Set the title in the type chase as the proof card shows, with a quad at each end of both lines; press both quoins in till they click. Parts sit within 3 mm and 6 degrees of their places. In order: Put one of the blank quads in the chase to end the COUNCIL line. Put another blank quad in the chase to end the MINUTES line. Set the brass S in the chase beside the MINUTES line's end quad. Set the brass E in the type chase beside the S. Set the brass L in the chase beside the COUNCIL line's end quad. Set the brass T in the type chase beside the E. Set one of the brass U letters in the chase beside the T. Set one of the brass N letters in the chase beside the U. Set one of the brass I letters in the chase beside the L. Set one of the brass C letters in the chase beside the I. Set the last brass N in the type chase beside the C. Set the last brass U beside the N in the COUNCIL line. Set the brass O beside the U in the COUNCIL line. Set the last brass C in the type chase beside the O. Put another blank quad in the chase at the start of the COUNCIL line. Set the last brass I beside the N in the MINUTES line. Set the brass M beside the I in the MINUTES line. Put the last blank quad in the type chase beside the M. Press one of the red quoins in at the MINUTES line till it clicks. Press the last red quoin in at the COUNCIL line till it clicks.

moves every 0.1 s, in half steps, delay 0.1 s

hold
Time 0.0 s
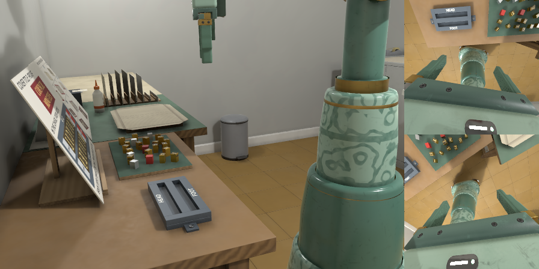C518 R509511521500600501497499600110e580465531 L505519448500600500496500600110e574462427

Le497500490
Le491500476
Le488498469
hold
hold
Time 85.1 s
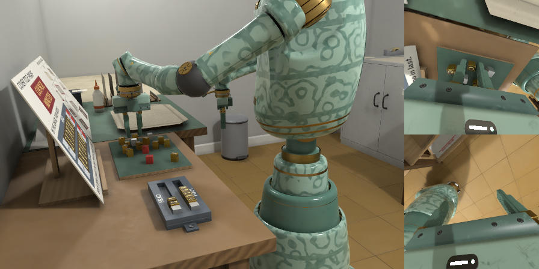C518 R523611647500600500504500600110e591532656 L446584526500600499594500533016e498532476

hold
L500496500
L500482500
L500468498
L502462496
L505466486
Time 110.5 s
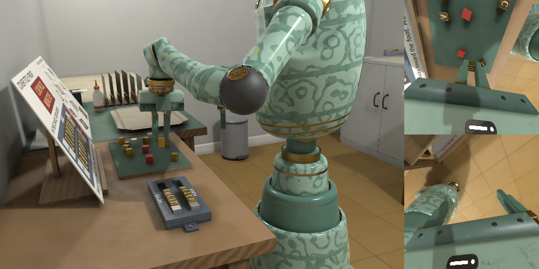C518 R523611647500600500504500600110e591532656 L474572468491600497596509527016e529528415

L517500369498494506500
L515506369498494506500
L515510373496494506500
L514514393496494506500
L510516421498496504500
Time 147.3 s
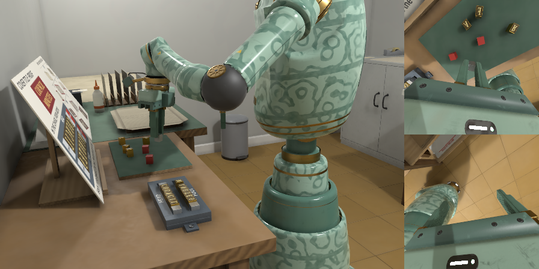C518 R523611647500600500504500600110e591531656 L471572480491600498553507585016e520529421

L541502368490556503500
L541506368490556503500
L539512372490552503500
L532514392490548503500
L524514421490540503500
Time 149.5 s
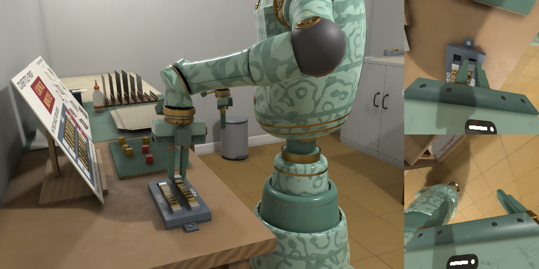C518 R523611647500600500504500600110e591531656 L485583436495600497594506533016e548512400

L503502490502500492500
L503500488
L503502488
L504502492
hold
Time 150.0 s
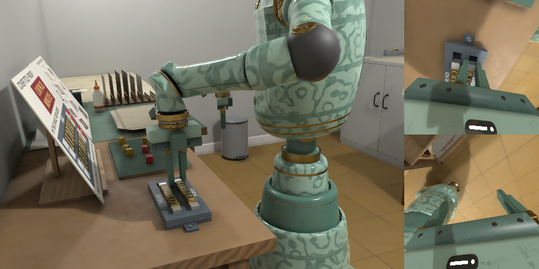C518 R523611647500600500504500600110e591531656 L486583433500600499594500534016e548512400

hold
L502502498500500500510
hold
hold
hold
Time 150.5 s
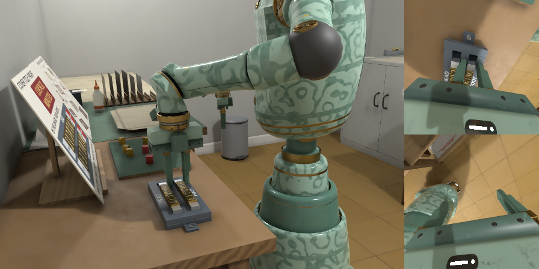C518 R523611647500600500504500600110e591531656 L487584433500600499594500534026e548511400

L500496500
L500484500
L498472502500498500500
L493470516500488500500
L486476535500476500500
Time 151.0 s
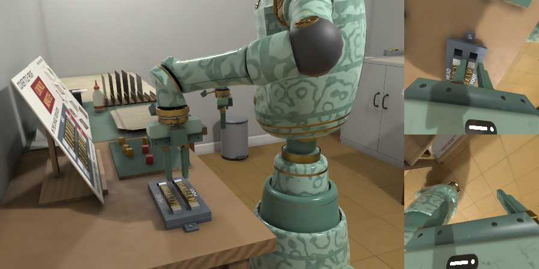C518 R523610647500600500504500600110e591531656 L486579434500600499593500537026e547510399

L471482566500458500500
L459486594500444502500
L452490613500436502500
L450494617502434500500
L448496619502434500500
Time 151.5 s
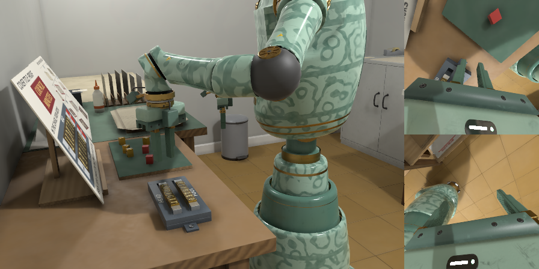C518 R523611647500600500504500600110e591531656 L475576459500600499563500578026e529524412

L448498619500434502500e414534585
L450502617500434502500e421528590
L452506615502436502500e431518592
L459510594502442502500e448510581
L470514572502450500500e465508564
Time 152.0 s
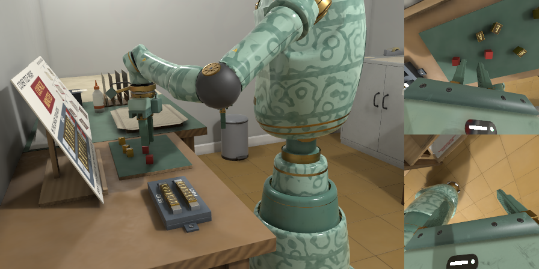C518 R523611647500600500504500600110e591531656 L461577489500600499509501600026e508530436

L484512541502468500500
L493504516502486502500
hold
hold
hold
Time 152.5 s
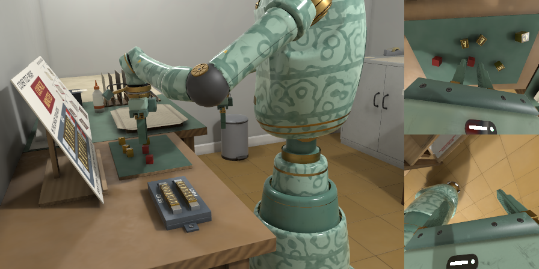C518 R523611647500600500504500600110e591531656 L458579495500600500494500600026e505530441

hold
hold
L502508498
L502516498
L500520500
L500520500
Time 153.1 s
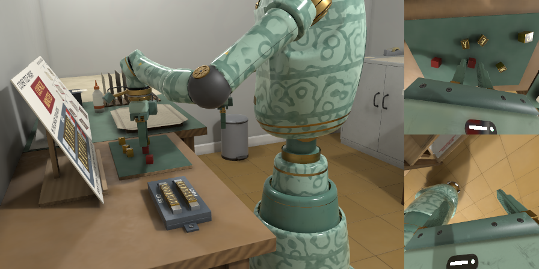C518 R523611647500600500504500600110e591531656 L458582495500600500494500600026e506532441

L500514500
L500506500500500500474
L500502500
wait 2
L502498500
L502484500
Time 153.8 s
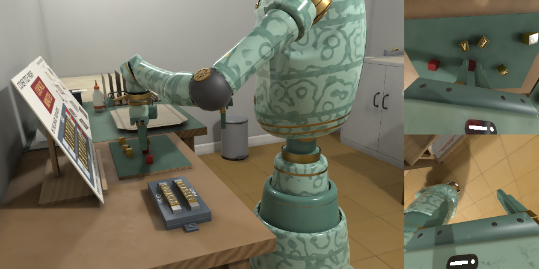C518 R523611647500600500504500600110e591531656 L458584495500600500494500600016e507533442

L500468498
L502462496500504500500
L505466488500510502500
L518474463498528504500
L531480432496548504500
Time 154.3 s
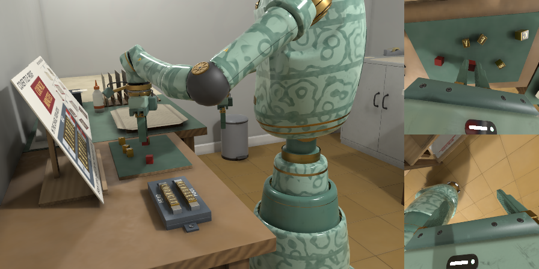C518 R523611647500600500504500600110e591531656 L459576493499600500500500600016e507529436

L543486404494562506500e560496419
L550490387492570506500e579494408
L554494381490572507500e591480405
L556496377488572505500e599466409
L556502377488570505500
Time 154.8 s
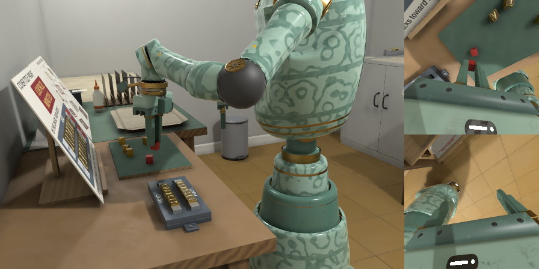C518 R523610647500600500504500600110e591531656 L472573465491600497558508581016e529524412

L554508383488570505500
L545514402486564505500
L532514426488552503500
L518510457492532502500
L507504484496514500500
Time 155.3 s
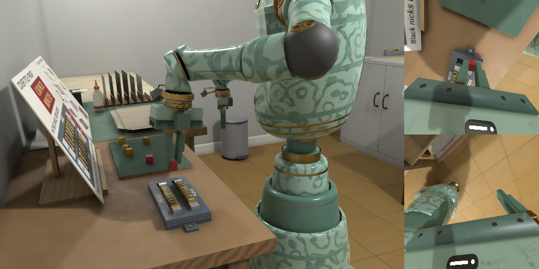C518 R523611647500600500504500600110e591531656 L484575439484599493592517537016e549507398

L502500496498506500500
L500500500
hold
hold
hold
L502512498
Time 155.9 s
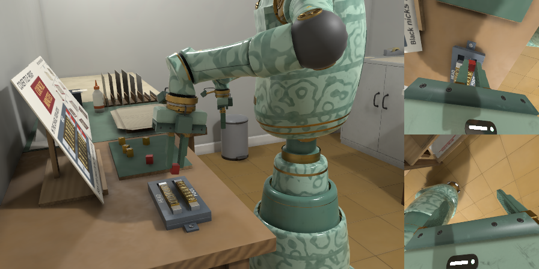C518 R523611647500600500504500600110e591531656 L484576438484598493593518532016e549507398

L502524498
L502520494
L504508492
L504506494
L502508498
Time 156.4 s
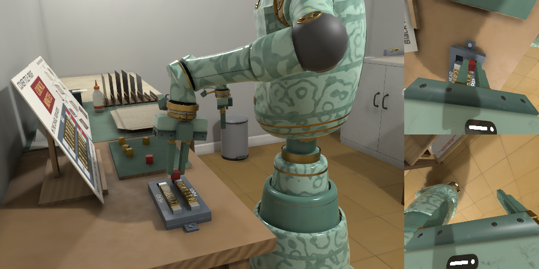C518 R523610647500600500504500600110e591531656 L485580437484598493593518532016e550508398

L504506502
L506504502502500498500
L502506502505498486500
L498512500509498476500
L498514502507500478500
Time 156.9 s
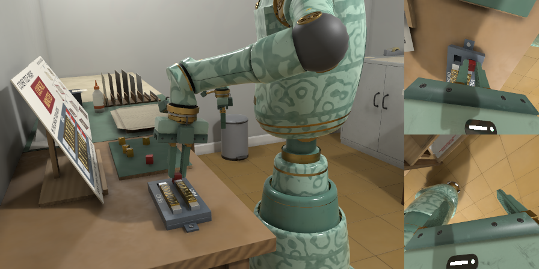C518 R523611647500600500504500600110e591531656 L485582437491599496594510534016e548511400

L498510502505500486500
L500504500504500492500
L500504500
hold
hold
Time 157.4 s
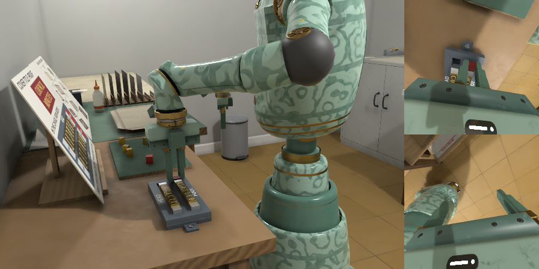C518 R523611647500600500504500600110e591531656 L485583437501600499594500534016e545514401

L500508500
L500514500
L500518500
L500524500500500500500
L502526500
L502530500
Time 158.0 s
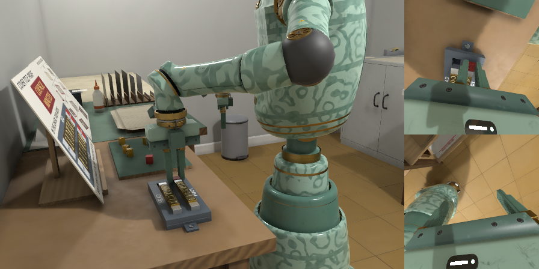C518 R523611647500600500504500600110e591531656 L485583437500600499594500534016e545514401

hold
L502526500
L502514500
L502502500
L500496500
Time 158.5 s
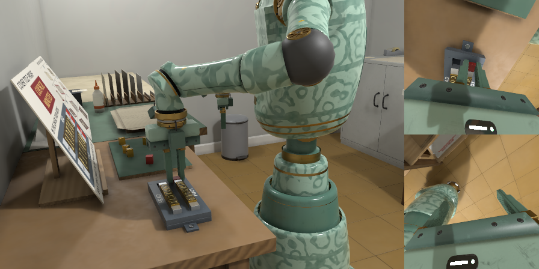C518 R523611647500600500504500600110e591532656 L485584437500600499594500534016e545514401

L500494500
hold
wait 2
L500494500500500500510
hold
hold
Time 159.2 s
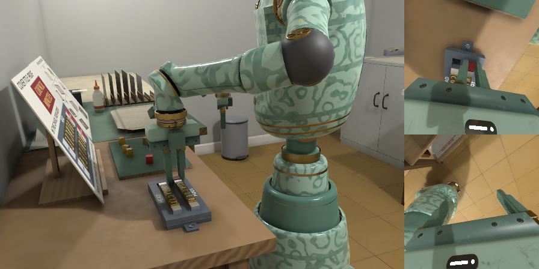C518 R523610647500600500504500600110e591531656 L485583437500600499594500534026e546514401

L502500500
L502492500
L502480502
L497472510500490500500
L487472523500474500500
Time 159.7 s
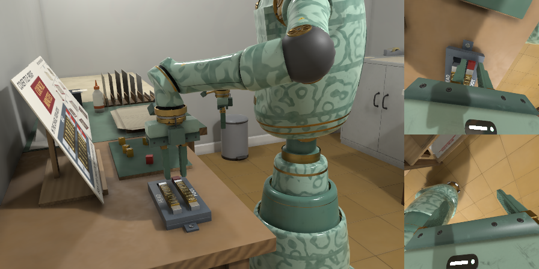C518 R523610647500600500504500600110e591531656 L485580437500600499594500535026e545512401

L473478550500448500500
L456486582500422500500
L443494605500406500500
L436500616500398502500
L440508607500402502500
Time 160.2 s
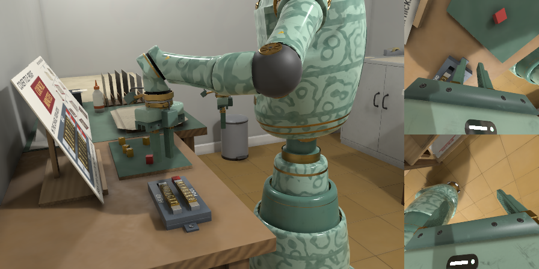C518 R523611647500600500504500600110e591531656 L474576457501600499554500584026e526524414

L452514587502414502500
L469512558502438502500e462522548
L485508529500466502500
L496504508500486500500
hold
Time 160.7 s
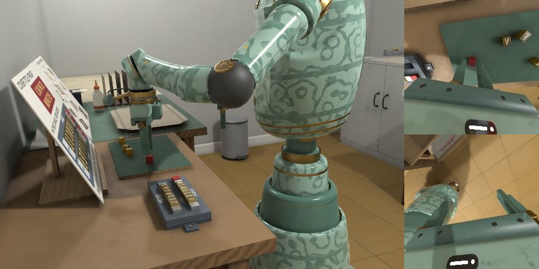C518 R523611647500600500504500600110e591531656 L464579474500600499499501600026e516528425

hold
hold
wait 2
L502506500
L502514500
L500520500
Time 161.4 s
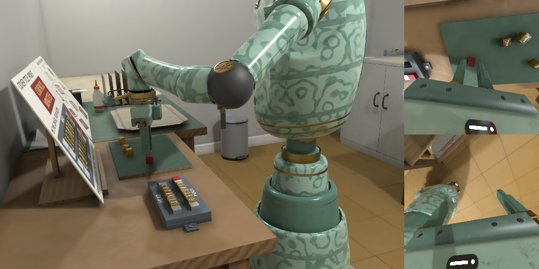C518 R523611647500600500504500600110e591531656 L464580474501600499498501600026e516529425

L500520500
L500514500
L500506500502500502474
hold
hold
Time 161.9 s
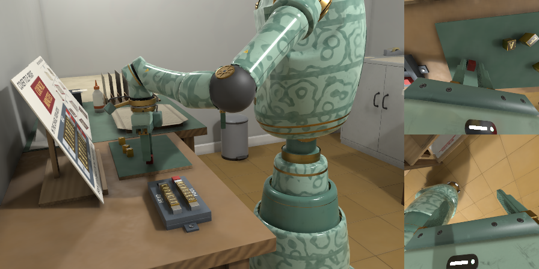C518 R523611647500600500504500600110e591531656 L464583474500600500498500600016e517530425

hold
L502498500
L502482500
L500468498498502500500
L500464496498504500500
L503466490500512500500
